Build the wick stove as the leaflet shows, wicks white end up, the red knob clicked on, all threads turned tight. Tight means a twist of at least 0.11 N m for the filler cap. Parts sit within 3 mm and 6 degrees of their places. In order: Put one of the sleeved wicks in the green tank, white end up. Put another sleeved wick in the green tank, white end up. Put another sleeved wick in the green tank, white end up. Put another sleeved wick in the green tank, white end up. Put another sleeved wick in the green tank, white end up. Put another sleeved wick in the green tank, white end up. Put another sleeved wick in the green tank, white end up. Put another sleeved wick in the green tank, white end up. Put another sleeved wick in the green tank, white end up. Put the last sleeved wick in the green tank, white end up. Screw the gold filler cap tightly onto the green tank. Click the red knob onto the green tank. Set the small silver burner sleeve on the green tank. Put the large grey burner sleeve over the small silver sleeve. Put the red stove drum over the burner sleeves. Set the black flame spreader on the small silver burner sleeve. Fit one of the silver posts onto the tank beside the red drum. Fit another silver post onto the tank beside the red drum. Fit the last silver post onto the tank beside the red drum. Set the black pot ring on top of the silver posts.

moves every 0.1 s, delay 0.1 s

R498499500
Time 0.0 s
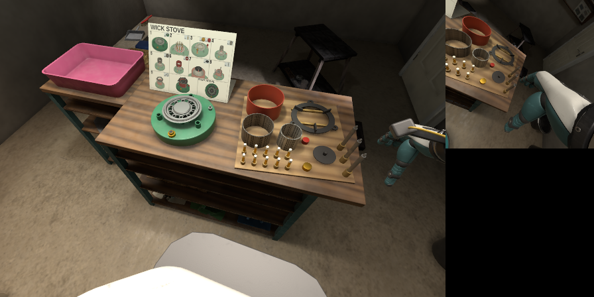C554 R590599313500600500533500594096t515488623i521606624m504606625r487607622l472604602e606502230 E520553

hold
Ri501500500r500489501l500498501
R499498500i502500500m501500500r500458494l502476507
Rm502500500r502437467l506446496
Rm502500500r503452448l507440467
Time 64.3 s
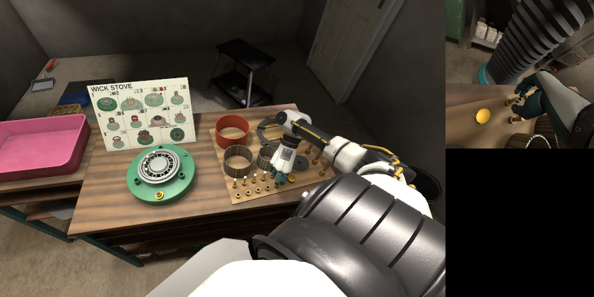C552 R551673349497600495457494410023t515528625i524565626m507565626r490540566l479539559e578596305 E461552

hold
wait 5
R499498500
hold
hold
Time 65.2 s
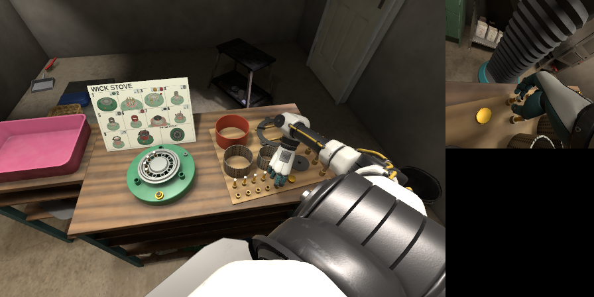C552 R550675349497600495457494410023t515528625i524565626m507565626r490540566l479539559e576598305 E461552

hold
R499497500t500507500i500495500m500494500
R499496500500500499500
Rt500507500i500494500m500494500
Rt500507500i500494500m500494500
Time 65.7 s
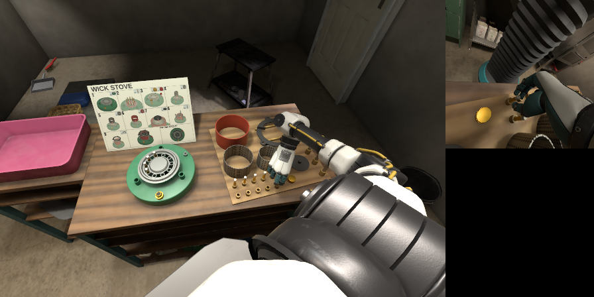C552 R550674350498600495457495410012t515534625i524561626m507560626r490540566l479539559e576598305 E461552

Rt500506500i500494500m500494500
Rt500507499i500494499m500494499
Rt500505498i499498499m500498499
Rt500509497i499497499m499498498r500500499l500500499
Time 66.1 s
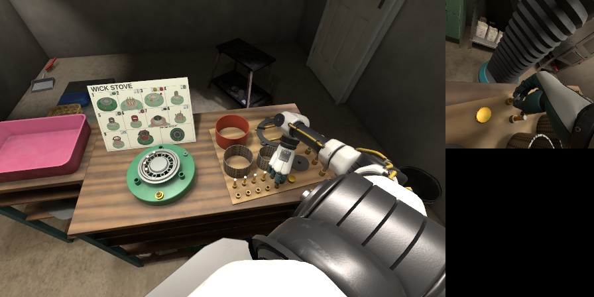C552 R550674350498600495457495410002t515538625i525555626m507555626r490540566l479539559e576598305 E461552

Rt501513495i498495498m499496497r500500497l500500497
Rt501514495i498493497m499494497l501500497
Rt502512496i498492497m500495498r500500497
Rr500500497l501501498
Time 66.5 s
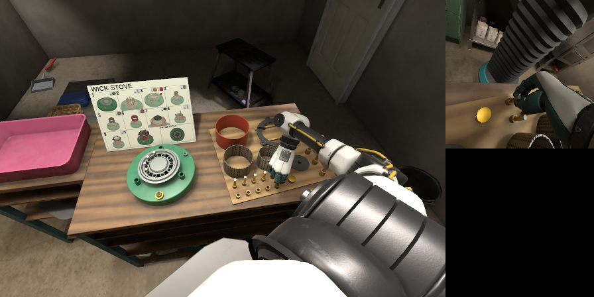C552 R550674350498600495457495410000t514542624i524557626m506553624r490540563l479539557e576598305 E461552

Ri498491497m500498499l500500498
Rr500500497l500500498
Rl500500498
Rr500501497l500501498
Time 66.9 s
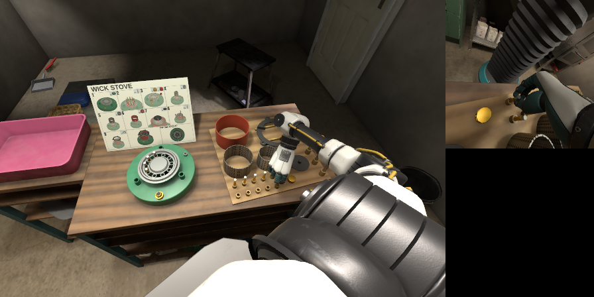C552 R550674350498600495457495410000t515542624i524557626m506552624r490540560l479539554e576598305 E461552

Rt502509497i498492497m500499500l500501498
R500493499t502507498m501500500
R500484499r500501499l500501499
R494476499t501508497i499495498m500498499
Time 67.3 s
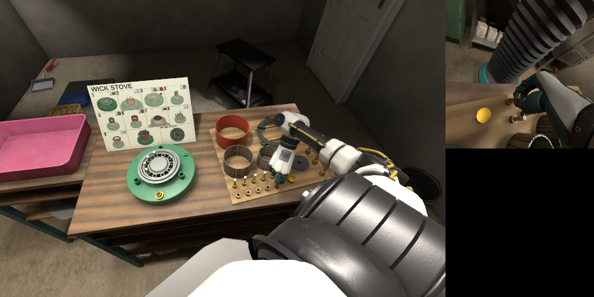C552 R551673350498600495457495410000t515541624i524557626m506553624r490541557l478541552e577598305 E461552

R482474500500501500500r500501499
R466475499498502501500
R451475499497503501500
R441476498498504501500
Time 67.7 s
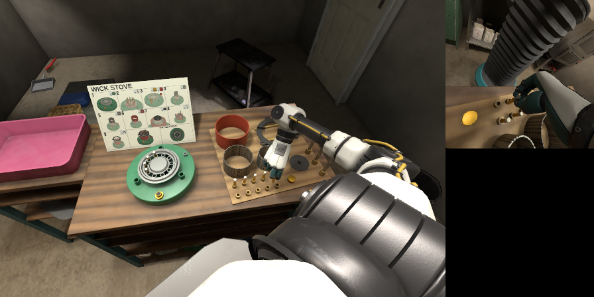C552 R542664350497600494456493410000t515542624i525557626m506553624r490542556l478541551e579593306 E461552

R436477498499505501500
R435479499499506501500t501509497i498494498r499501499
R435481501499507501500
R434484503500508502500
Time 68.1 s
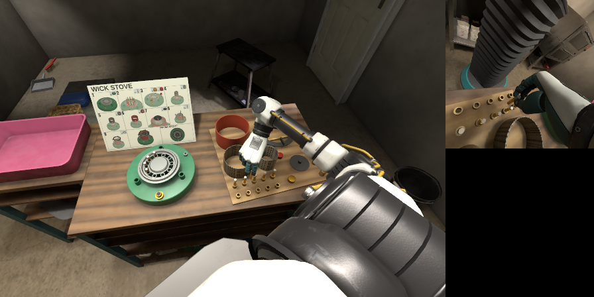C552 R519656349496600492450491414000t515542624i525557626m506553624r490542556l478541551e571601308 E461552

R434486505501509502500i498493498
R434488506501509502500
R433490507501509502500t501509497m500497499
R434492507500509502500
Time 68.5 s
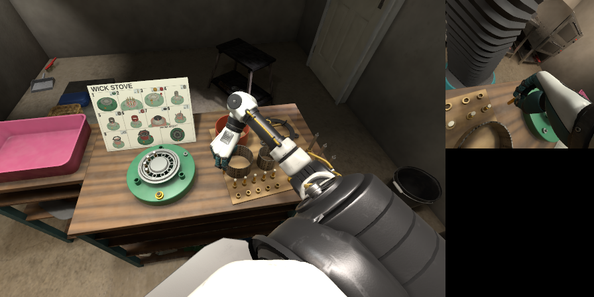C552 R494651351493600493441491420000t515542624i524557626m506553624r489543556l478541551e552611309 E461552

R434494506500509502500t502510496
R433495505500508502500t502511496i498492497
R433497503500506501500
R433497501500504500500
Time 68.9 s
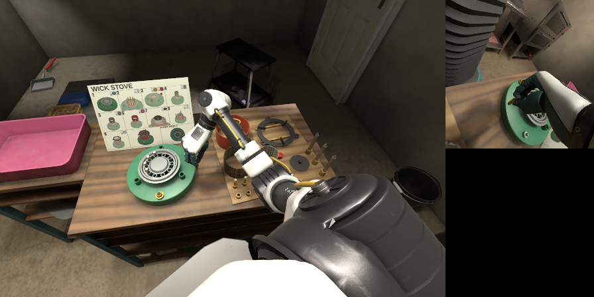C552 R468650354490599494432488427000t515543624i524557626m506552624r489543556l478541551e528616309 E461552

R434498497501501498500
R434498493501499498500
R437499490502496497500
R447502489503495497500
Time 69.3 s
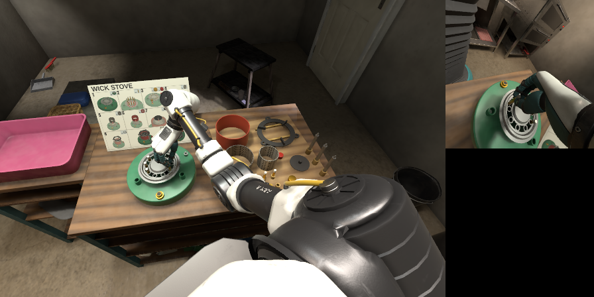C552 R440650353493600493432490427000t515543624i524557626m506551624r489543556l478541551e497610308 E461552

R462506491503495497500
R479507493502497498500
R491504496
hold
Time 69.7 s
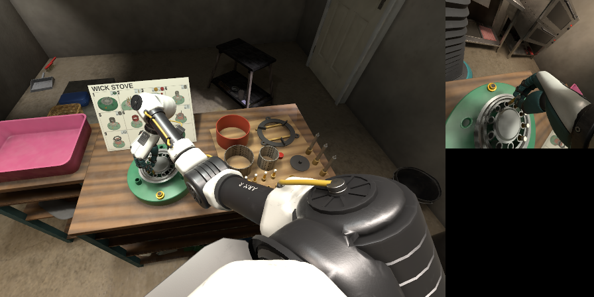C552 R430652351496600495435494424000t515543624i524557626m506551624r489543556l478541551e487605307 E461552

R500498499501500500500
hold
hold
hold
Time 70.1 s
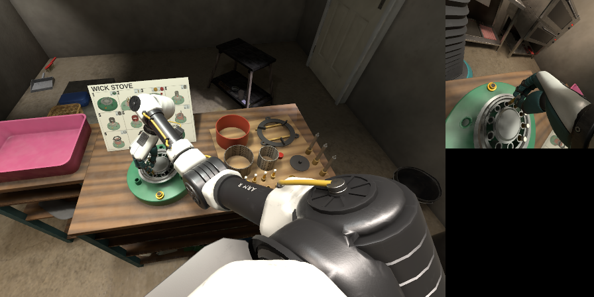C552 R430652351496600496435495424000t515543624i524557626m506551624r489543556l478541551e486604307 E461552

hold
R500500499499500500500
R501501501496500499500
R501503501495500499500
R501503501
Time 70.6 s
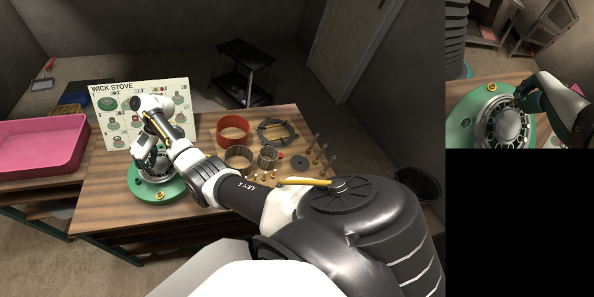C552 R430653351497600493435493424000t515543624i524557626m506551624r489543556l478541551e486602309 E461552

R501504499
R500504498
R500505498
R500505498
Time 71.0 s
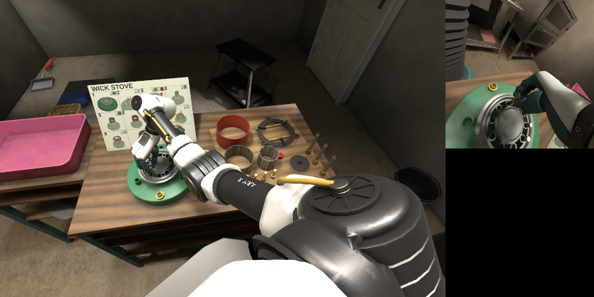C552 R430655351497600491435492424000t515543624i524557626m506551624r489543556l478541551e486602310 E461552

R500504499
R500504499
R500504499
R500504499
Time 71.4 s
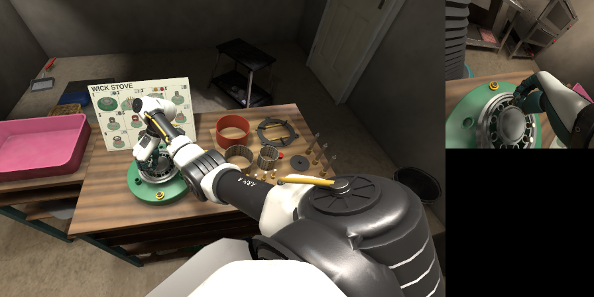C552 R430657351497600491435491424000t515543624i524557626m506551624r489543556l478541551e486601310 E461552

R500504498
R500504498
R500504498
R500505499
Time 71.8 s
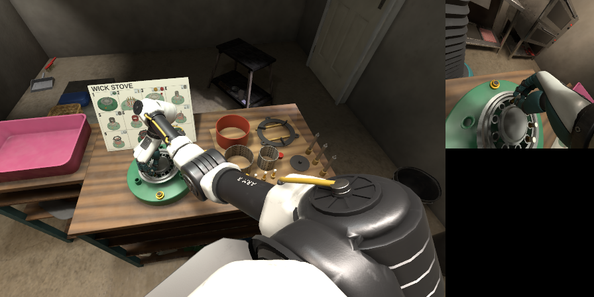C552 R430660351497600491435492424000t515543624i524557626m506551624r489543556l478541551e485601310 E461552

R500505499
R500505498
R500504498
R500504498
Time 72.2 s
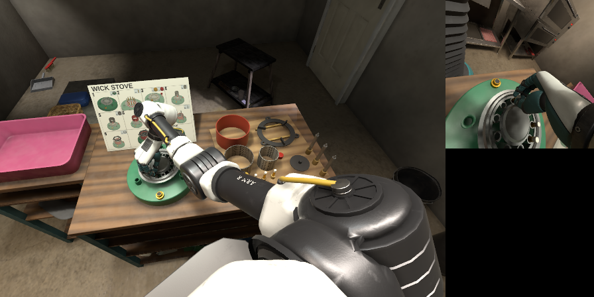C552 R430662351497600491435492424000t514543624i524557626m506551624r489543556l478541551e485600311 E461552

R500503498
R500502498
hold
R500498498
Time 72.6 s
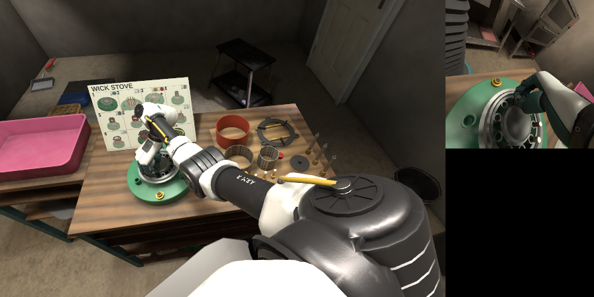C552 R430663351497600491435492424000t514543624i524557626m506551624r489543556l478541551e485599311 E461552

hold
hold
hold
hold
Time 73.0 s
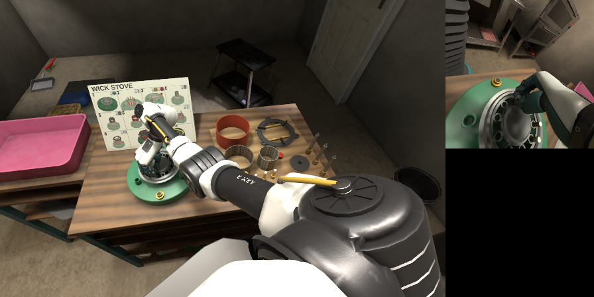C552 R430663351497600491435492424000t514543624i524557626m506551624r489543556l478541551e485599311 E461552

hold
Rt502509497i498493498m500499499
Rt501502499i499497499m500503500r500499503l500500502
Rt501493500i499503499m500509501r500499504l500499503
Rt501489501i500505500m501511502r500498508l501498504
Rt500489500i500505499m501511502r500499504l501499503
Rt500494501i500503500
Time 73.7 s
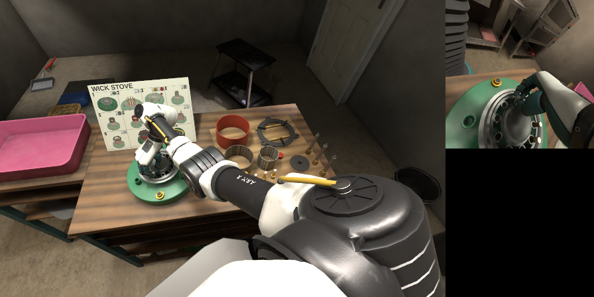C552 R430663351497600491435491424011t515535624i524561626m506560625r490541562l478540555e485600311 E461552

Rt500496500m500501500r500500502l500500502
Rt499496501
R500495499r500500502l500500502
R500487499t499496501r500500502
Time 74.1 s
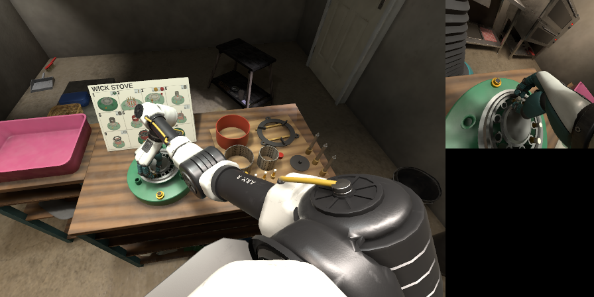C552 R430663351497600491435491424016t516532624i524563625m507563625r490540564l478540558e485600311 E461552

R504479500t500496500i500502500m500502500l501500501
R515478503t500498500
R530483506m500502500
R548493507l500499501
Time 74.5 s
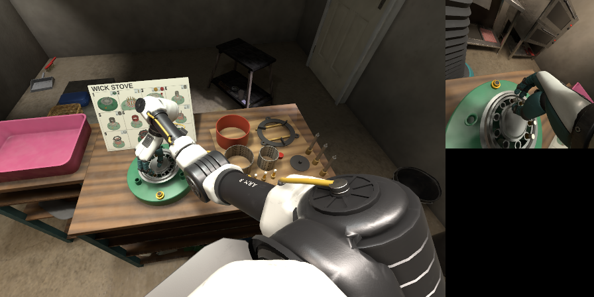C552 R434657352497600492435492424022t515528624i524565625m507565625r490540566l479540559e487602310 E461552

R561502507500500501500t500501500
R568509504
R569512499501501501500
R568514495
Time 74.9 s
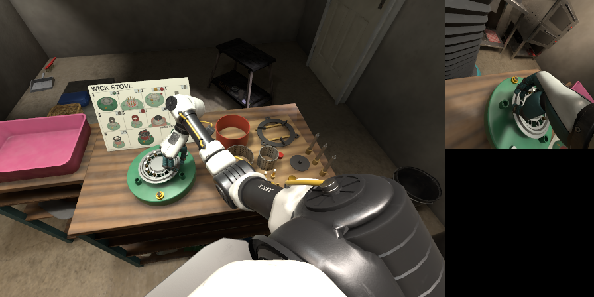C552 R456658355496600492435491424022t515528625i524565625m507565625r490540566l478539560e504612310 E461552

R567514492501500500500
R567512491501500500500
R567510490501500500500
R568506490501500499500
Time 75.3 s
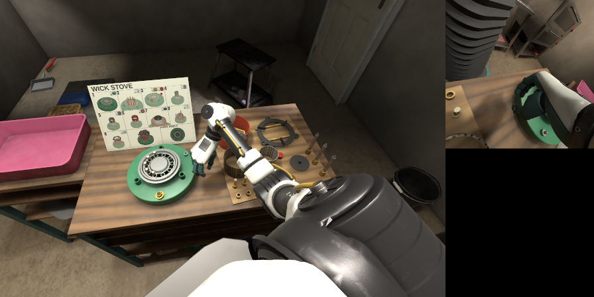C552 R485664352496600494435493425022t515528625i524565625m507565625r490540566l478539560e536618305 E461552

R563504490501499499500
R553503493
R537507495
R518512498501500500500
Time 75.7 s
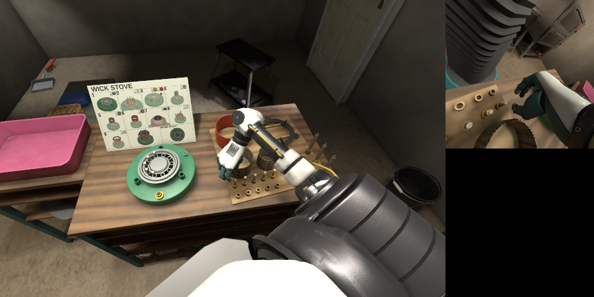C552 R504666350496600496435494424022t515528625i524565625m507565625r490540566l478539560e555614304 E461552

R505517499
R499519500
R499516500
R499509499
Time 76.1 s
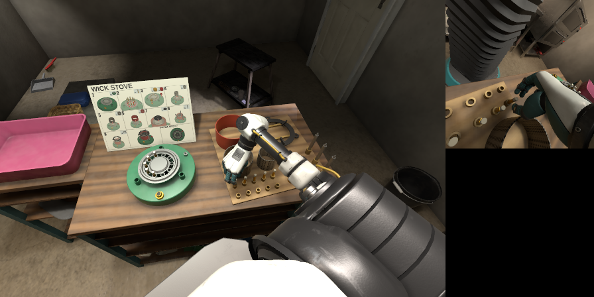C552 R507673349496600496435495424022t515528625i524565625m507565625r490540566l478539560e557614302 E461552

R500502499
hold
hold
hold
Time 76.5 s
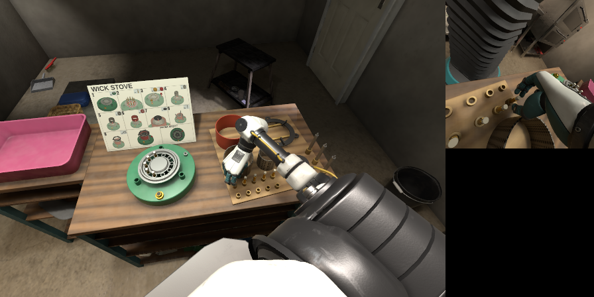C552 R507674349496600496435495424022t515528625i524565625m507565625r490540566l478539560e555615302 E461552

Rt500505500i500495500m500495500
R500498499
Rt500505500i500494500m500495500
Rt500505500i500494500m500495500
R499498500499500500500t500505500i500494500m500495500
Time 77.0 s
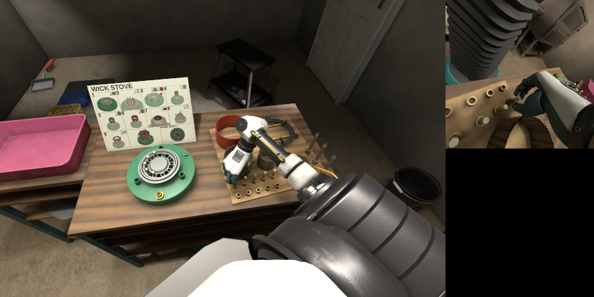C552 R508674349496600496435495424011t515534625i524559626m507560625r490540566l478539560e556615302 E461552

Rt500505500i500494500m500495500
R499499499t500505500i500494500m500495500
Rt500503499i499498499m500499499
R500499499t501507497i499497498m499497498r500500499l501501499
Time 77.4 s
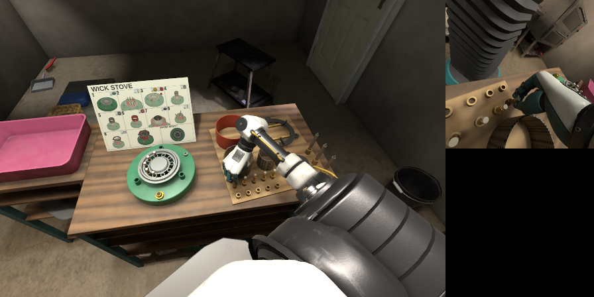C552 R507674349496600495435494424002t515537625i524553627m507555626r490540566l478539560e555614302 E461552

Rt501512495i498496497m499495497r500500497l501500497
Rt501512495l501500497
Ri499494498r500500497l501500497
Rt501510497i499494498r500500497l501501497
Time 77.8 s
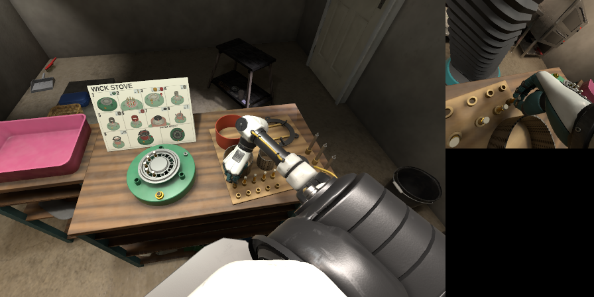C552 R508674349496600495435494424000t515540624i524554625m506555625r490540563l479539557e555614302 E461552

Rr500500497
Rr500500497l500500498
Rr500501497l500500498
hold
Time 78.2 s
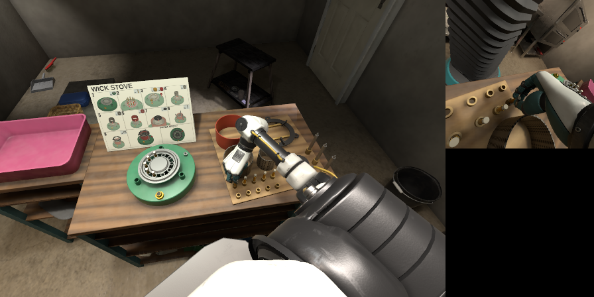C552 R508674349496600495435494424000t515540624i524553625m506555625r490540560l479540554e555614302 E461552

R499493499
R499484499r500501498l500501499
R493476499
R483474500
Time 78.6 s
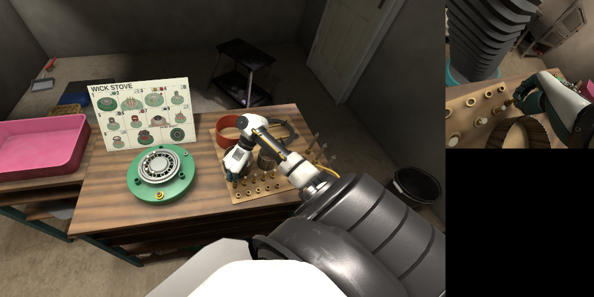C552 R507671349496600496435494424000t515540624i524553625m506555625r490541557l479540552e557614303 E461552

R466475503499500502500r500501499l500501499
R450478507499501503500
R439479512500502503500
R435479514501502502500
